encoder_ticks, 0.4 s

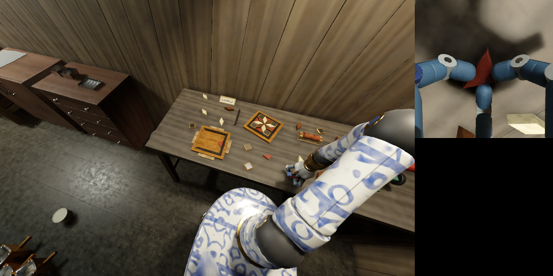R joints 28 42 2 119 -4 19 -29, 411 -179 811, 0 0 -100, 99 11 0, 19, tips 0 -18 132, 15 9 133, -14 8 133. Torso joints 572. Base. Camera 7 175 1584, 52 19 -83, 34 -94 0
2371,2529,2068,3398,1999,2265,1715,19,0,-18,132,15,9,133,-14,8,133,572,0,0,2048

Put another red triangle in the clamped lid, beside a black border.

2373,2500,2071,3402,2001,2290,1714,4,0,-15,131,12,7,131,-12,7,131,572,0,0,2048
